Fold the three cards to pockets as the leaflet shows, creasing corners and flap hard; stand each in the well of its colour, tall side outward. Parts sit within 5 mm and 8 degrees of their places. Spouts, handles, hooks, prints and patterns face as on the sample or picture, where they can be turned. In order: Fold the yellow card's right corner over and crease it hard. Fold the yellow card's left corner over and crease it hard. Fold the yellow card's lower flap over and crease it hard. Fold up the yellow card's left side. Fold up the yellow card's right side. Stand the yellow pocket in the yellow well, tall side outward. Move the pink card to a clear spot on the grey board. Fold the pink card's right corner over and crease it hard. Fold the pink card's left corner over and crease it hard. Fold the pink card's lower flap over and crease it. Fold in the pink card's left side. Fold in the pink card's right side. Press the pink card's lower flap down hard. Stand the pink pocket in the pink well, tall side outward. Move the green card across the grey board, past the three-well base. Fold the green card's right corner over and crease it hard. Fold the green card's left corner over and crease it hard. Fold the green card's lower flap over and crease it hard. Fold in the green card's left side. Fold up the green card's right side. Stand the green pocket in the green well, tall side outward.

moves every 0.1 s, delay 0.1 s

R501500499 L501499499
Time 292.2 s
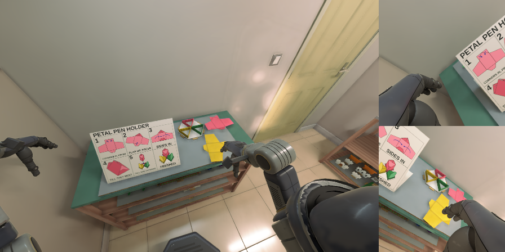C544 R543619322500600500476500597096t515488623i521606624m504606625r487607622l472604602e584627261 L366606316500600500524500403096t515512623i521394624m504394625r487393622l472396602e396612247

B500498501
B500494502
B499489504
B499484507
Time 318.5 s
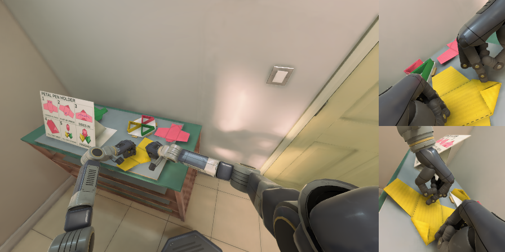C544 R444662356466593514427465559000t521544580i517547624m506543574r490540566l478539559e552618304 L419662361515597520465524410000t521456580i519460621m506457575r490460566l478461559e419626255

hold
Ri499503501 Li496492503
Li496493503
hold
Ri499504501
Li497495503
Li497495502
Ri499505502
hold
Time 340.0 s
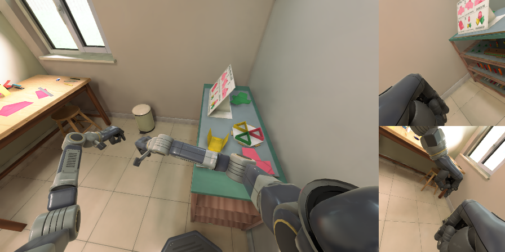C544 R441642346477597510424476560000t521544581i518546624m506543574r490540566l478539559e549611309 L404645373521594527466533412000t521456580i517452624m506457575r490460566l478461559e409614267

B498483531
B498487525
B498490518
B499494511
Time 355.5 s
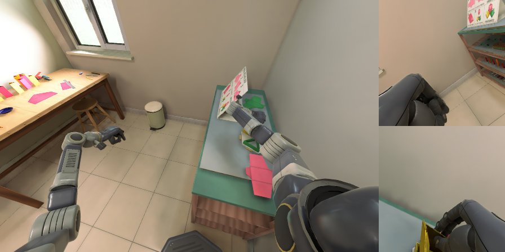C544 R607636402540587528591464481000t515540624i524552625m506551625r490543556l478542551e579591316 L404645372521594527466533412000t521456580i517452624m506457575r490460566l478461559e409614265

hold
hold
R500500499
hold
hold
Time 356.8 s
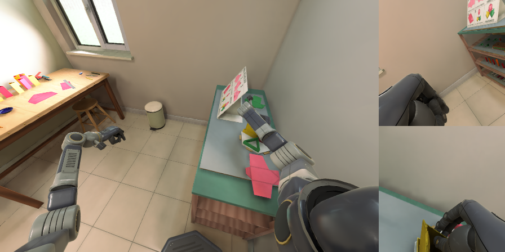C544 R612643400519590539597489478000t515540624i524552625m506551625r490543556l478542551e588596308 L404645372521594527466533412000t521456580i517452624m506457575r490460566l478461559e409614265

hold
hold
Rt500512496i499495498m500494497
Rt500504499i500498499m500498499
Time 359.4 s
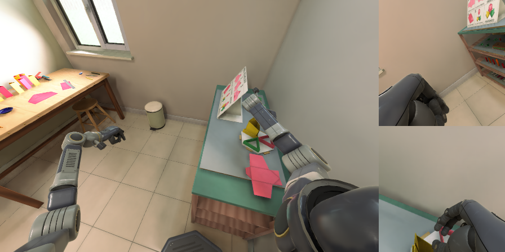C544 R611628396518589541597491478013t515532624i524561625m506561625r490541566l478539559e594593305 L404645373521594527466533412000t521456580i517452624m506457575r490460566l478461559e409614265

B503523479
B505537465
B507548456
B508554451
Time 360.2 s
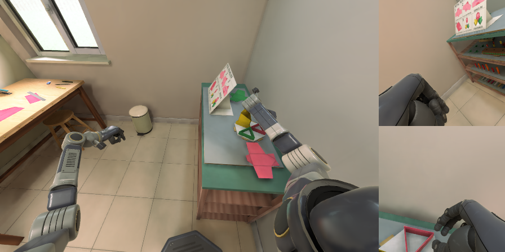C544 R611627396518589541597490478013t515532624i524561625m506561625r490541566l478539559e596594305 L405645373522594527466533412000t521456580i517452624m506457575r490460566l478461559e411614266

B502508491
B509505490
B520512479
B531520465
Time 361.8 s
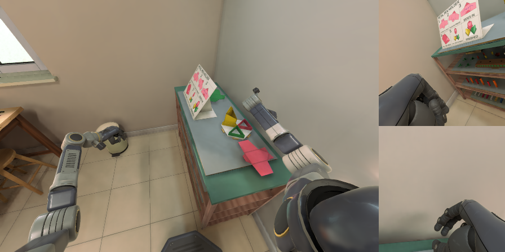C544 R611627396518589541597491478013t515532624i524561625m506561625r490541566l478539559e594594305 L404644373521594527466533412000t521456580i517452624m506457575r490460566l478461559e408614266

hold
hold
hold
hold
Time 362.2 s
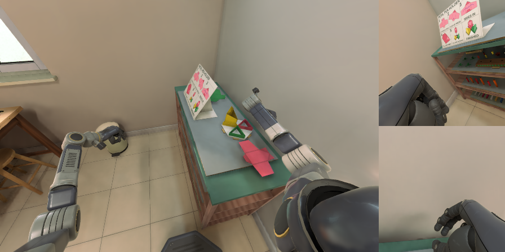C544 R611628396518589541597491478013t515532624i524561625m506561625r490541566l478539559e594593304 L404645372521594527466533412000t521456580i517452624m506457575r490460566l478461559e409614265

Ri500501500
Rt500495501i500507502m500497498
Rt499482503i498521504m499487486
Rt500469502i495534501m499481466
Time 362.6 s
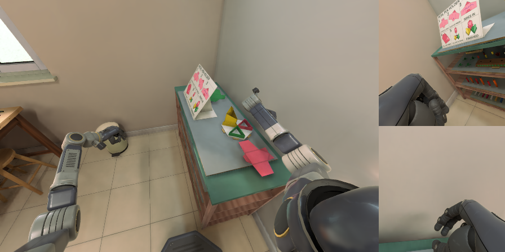C544 R611628396518589541597491478015t515532624i524563626m506560625r490541566l478539559e594593305 L404645373521594527466533412000t521456580i517452624m506457575r490460566l478461559e409614265

Rt500465499i495534497m500486456
Rt501471496i493524495m501496466
Rm501501483
Rm501502494
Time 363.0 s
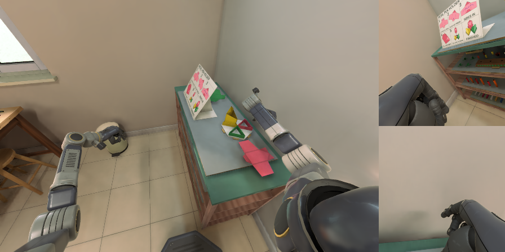C544 R611628396518589541597491478061t515495625i519601625m505542580r490541566l478539559e594594305 L404645373521594527466533412000t521456580i517452624m506457575r490460566l478461559e409614265

hold
R500499498500499500500t500504501i499492501
R502501494498493501500t500511501i500489501
R503503488495487502500t500513501i500487501
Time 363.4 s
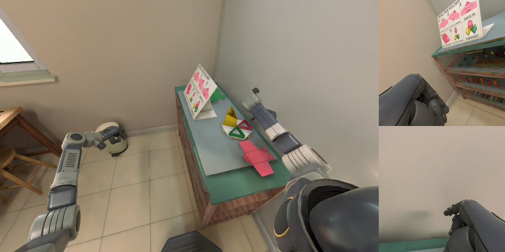C544 R611628396517589541597491479070t515489623i515603624m506544574r490541566l478539559e594594304 L404645373521594527466533412000t521456580i517452624m506457575r490460566l478461559e409614265

R504505484494484502500t500513500i500487500
R505506483495484501500t500511500i500486500
R504507483495484501500t499513500i499487500
R503508484494483501500t500513500i500487500e513504477
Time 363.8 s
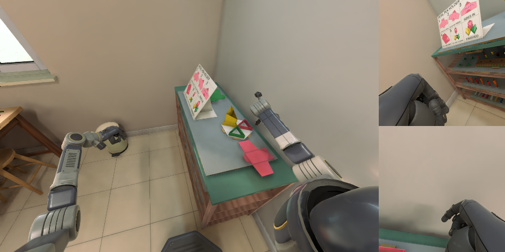C544 R612630390507593536600492501045t516505624i515585625m506544574r490541566l478539559e601597295 L404645373521594527466533412000t521456580i517452624m506457575r490460566l478461559e409614265

R504508484494484500500t500511500i500493500e513502478
R504508484494484500500t500510500i500495500
R504508484494484500500t500499500i500498500
R504509485494484499500t500504499i500491499m500500499r500500498l501500499
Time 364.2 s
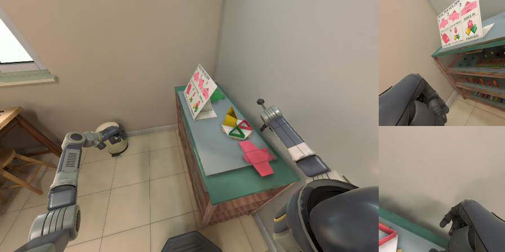C544 R614634383498596528596494527026t515518624i515574625m506544574r490541566l478539559e607599284 L404645373521594527466533412000t521456580i517452624m506457575r490460566l478461559e409614265

R503510485494484499500t500499500i500499500m500499500r500499500l501500500
R502511485495484499500t500507499i500495499m500500499r500500499
R503512486495484498500t500502500i500502500m500500501r500500501e506499483
R503512488494484498500t500504500i500496500m499500500r499500500e506496486
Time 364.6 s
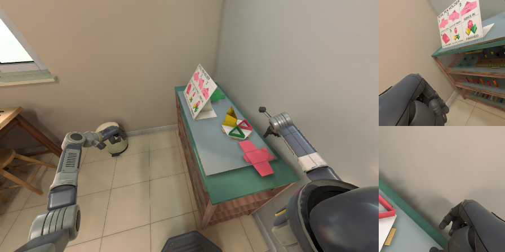C544 R615639376494598518586496551021t515520624i515570625m506543574r490540566l479539559e609601275 L404645373521594527466533412000t521456580i517452624m506457575r490460566l478461559e409614265

R503512489495484498500t500508499i501492499m500500498r500500498l500500498e505498488
R502514490495484497500t500499500i500502500m500500501r500499500l500500501e504499489
R501515491495484496500m500500501r500500501
R501515493495484496500r500500501
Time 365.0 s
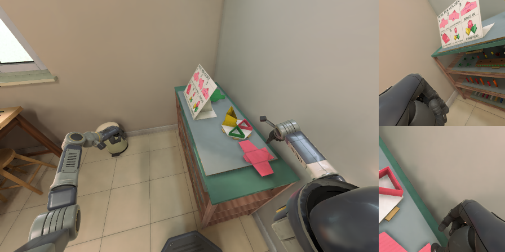C544 R616646371494599508571498571012t515527624i516565624m506543573r490540565l479539558e612600269 L404645373521594527466533412000t521456580i517452624m506457575r490460566l478461559e409614266

R500514496496484497500t500498501
R500510498496485497500
R499504499498491497500
R499501499
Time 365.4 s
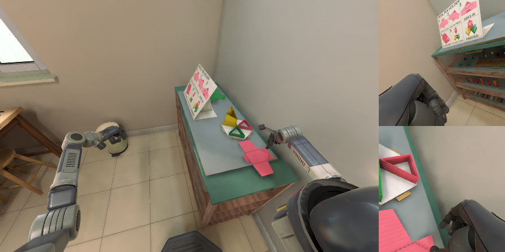C544 R617652369499600501551500586020t515522625i515571625m506543574r490540566l479539560e613599267 L404645373521594527466533412000t521456580i517452624m506457575r490460566l478461559e409614266

hold
hold
R499512499e498502502
R499524499
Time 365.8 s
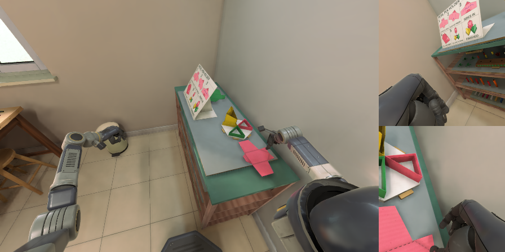C544 R617652369500600500549500587020t515522625i515571625m506543574r490540566l479539560e613599267 L404645373521594527466533412000t521456580i517452624m506457575r490460566l478461559e409614266

R499522499
R499513498
R500505498500500500500
R500503498t500506500i500498501
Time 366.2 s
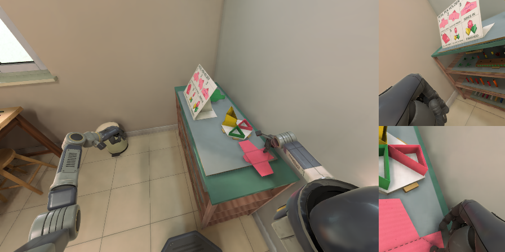C544 R617661369500600500549500587020t515522625i515571625m506543574r490540566l479539560e611602267 L404645373521594527466533412000t521456580i517452624m506457575r490460566l478461559e409614265

R499503497t500506500i500497501
R498503496i500496500
R498503495t500506500i500494500
R498503494t500506500i499498500
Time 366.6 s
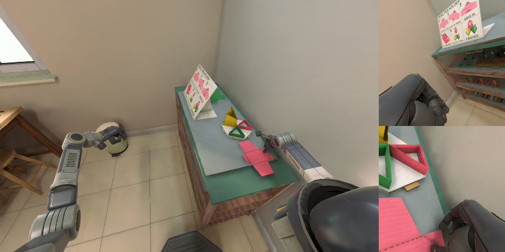C544 R616661369500600500549500587015t515526625i515570626m506543574r490540566l479539560e611603267 L404645373521594527466533412000t521456580i517452624m506457575r490460566l478461559e409614266

R498502494502500499500
R498502495505500497500t500504500
R498502495509501495500t500505500
R498501495511500494500
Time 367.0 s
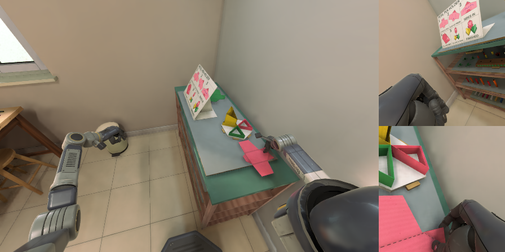C544 R615661367502600504549496587009t515532625i515569626m506543574r490540566l479539560e610604263 L404645373521594527466533412000t521456580i517452624m506457575r490460566l478461559e409614266

R498502495512500493500t500505500
R499502496512500493500t500505500e484519481
R499502497511500494500t500504500e484517484
R499502497509500495500t500504500
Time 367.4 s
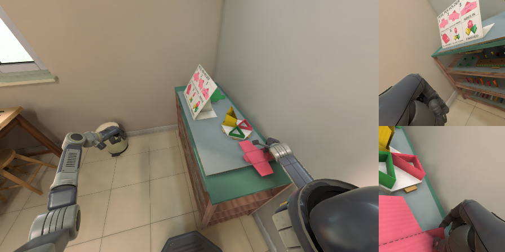C544 R615660366511597521548476585003t515538624i515569626m506543574r490540566l479539560e604612254 L404645373521594527466533412000t521456580i517452624m506457575r490460566l478461559e409614266

R499502498505501497500i501497499
Rt500503498i501490498m500500499r500500499l500500499
Rt501508496i502484496m500500497r500500497l500500497
Rt501512494i502482494
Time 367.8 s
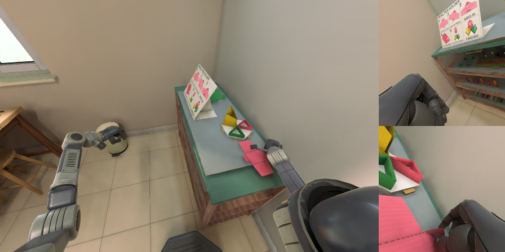C544 R615661366516594529547467582000t515544624i515566625m506543574r490540566l479539560e600617250 L404645373521594527466533412000t521456580i517452624m506457575r490460566l478461559e409614266

Ri502488496m500500497r500500497l501500497
Rt501511496m500500497r500500497l501501498
Rm500500497l501501498
R501496499498500501500m500500497r500500497l500500498
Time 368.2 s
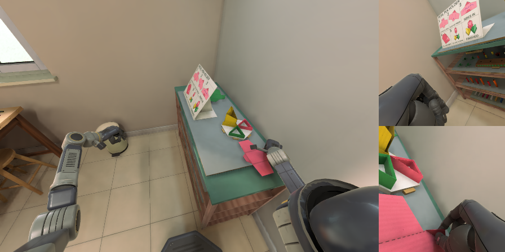C544 R615661366516594529547467582000t516546622i516558624m506544570r490540562l479540556e599617250 L404645373521594527466533412000t521456580i517452624m506457575r490460566l478461559e409614266

R502490501491500505500m500500497l500500498
R502481503486500508500i501489497m500500497r500501497l500500498
R501472504484500509500
R500466504484500509500t501511495m500500497r500501498l500501498e526459531
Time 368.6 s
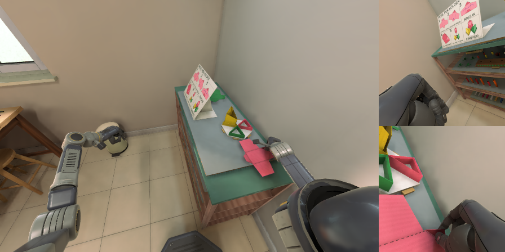C544 R615657366510598517549480585000t516547622i516559624m506544567r490540559l479540554e607609256 L404645373521594527466533412000t521456580i517452624m506457575r490460566l478461559e409614266

R499463505485499509500e520460533
R499463505485500509500t501512495i502489496m500501498r500501498l500501498e513464534
R498465504484500510500e507467535
R497467504484500510500e502470535
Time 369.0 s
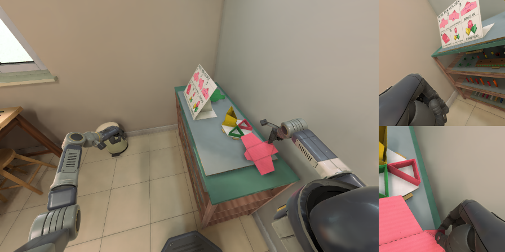C544 R615642367496600493550508586000t516547622i516558624m506544564r490541557l478541552e616592270 L404645373521594527466533412000t521456580i517452624m506457575r490460566l478461559e409614266

R497469503485500509500m500501499r499502499e499471534
R497474503485500509500
R497479503484500509500
R497485502487500507500
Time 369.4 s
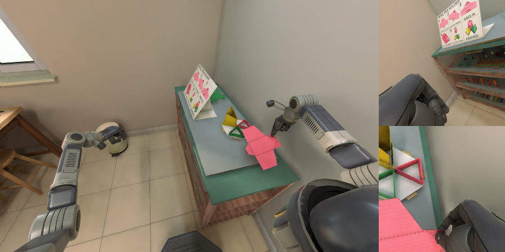C544 R613628368482593469546536581000t516547622i516558624m506545563r490543556l478541551e616579284 L404645373521594527466533412000t521456580i517452624m506457575r490460566l478461559e409614265

hold
R500498498499500501500
hold
hold
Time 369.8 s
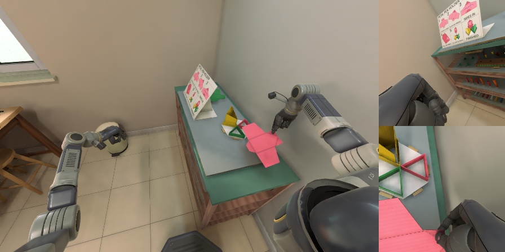C544 R612624369476588458543548576000t516547622i516558624m506545563r490543556l478542551e613575291 L404645373521594527466533412000t521456580i517452624m506457575r490460566l478461559e409614265

hold
hold
R499500499
R499500499
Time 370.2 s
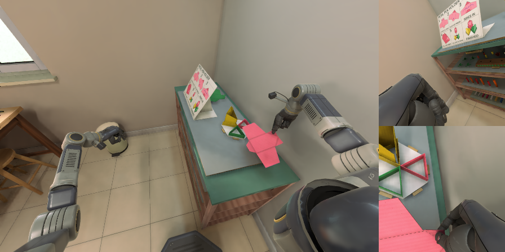C544 R612624369476588458543548576000t516547622i516558624m506545563r490543556l478542551e613575291 L404645373521594527466533412000t521456580i517452624m506457575r490460566l478461559e409614265

R499500499
hold
Rt502513495
R498498499
R489490499
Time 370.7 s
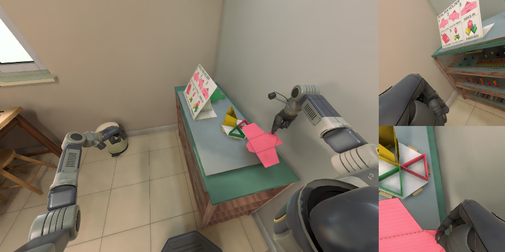C544 R612625369476588458543548576000t516547623i516558624m506545563r490543556l478542551e613575291 L404645373521594527466533412000t521456580i517452624m506457575r490460566l478461559e409614265

R478482498
R466483498500496500500
R457487498499492500500e495496510
R452492499498490501500e493496512
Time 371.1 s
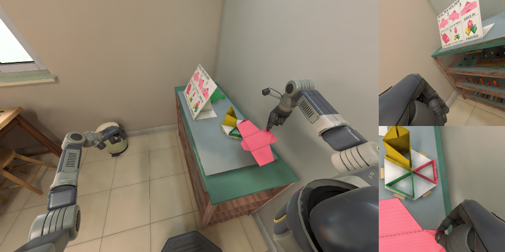C544 R601619369478588458540548578000t516547623i516558624m506545563r490543556l478542551e613574292 L404645373521594527466533412000t521456580i517452624m506457575r490460566l478461559e409614265

R451495499499489501500e491499514
R452498498499489500500e489503515
R452500498499490500500e488502516
R452504498498490501500e486503517
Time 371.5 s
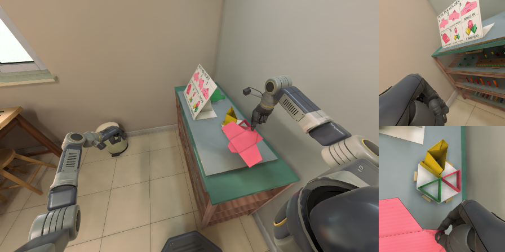C544 R580617368485587453527550583000t516547623i516558624m506545563r490543556l478542551e610574297 L404645373521594527466533412000t521456580i517452624m506457575r490460566l478461559e409614265

R453506498498489501500e483505519
R454511499499489501500e482507518
R457516499499490501500e482507517
R469519498499490500500
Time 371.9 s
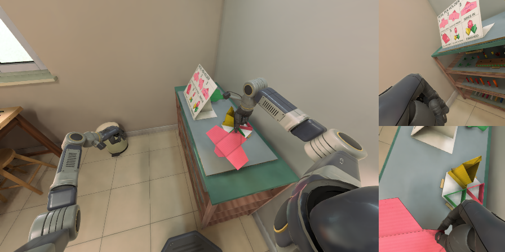C544 R559621368493586449512552585000t516547623i516558624m506545563r490543556l478542551e603576305 L404645373521594527466533412000t521456580i517452624m506457575r490460566l478461559e409614265

R482520498499490500500
R492512499500494500500
R498504499500498500500
hold
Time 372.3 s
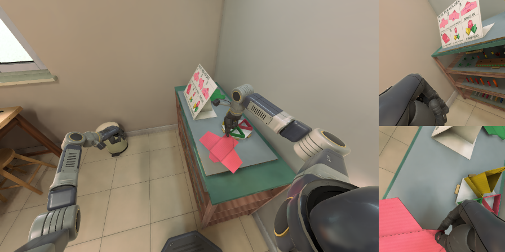C544 R552628367499585447503553585000t516547623i516558624m506545563r490543556l478542551e598579308 L404645372521594527466533412000t521456580i517452624m506457575r490460566l478461559e409614265

hold
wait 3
R501499499
hold
hold
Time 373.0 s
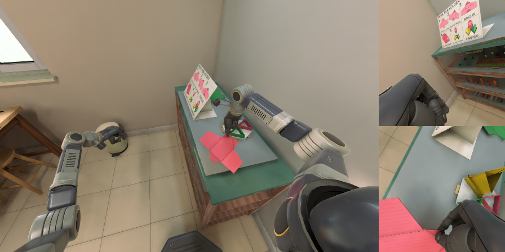C544 R552628367499585447503553585000t516547623i516558624m506545563r490543556l478542551e598579308 L404645373521594527466533412000t521456580i517452624m506457575r490460566l478461559e409614265

hold
R500515500508500500500
R500532501515500500500
R500538501518500500500e510525477
R500537502519500499500e509524476
